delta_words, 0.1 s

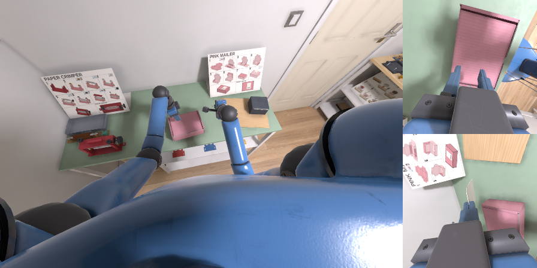R 91 655 494, -12 69 71, 11 72 -68, 0. L -151 730 477, 20 98 7, 32 1 -95, 40. Base. Camera 1668, 0 90 43, 100 0 0

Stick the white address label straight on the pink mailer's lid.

R left 57 down 1 near 16 ccw 3 close 1 L right 0 B500500500
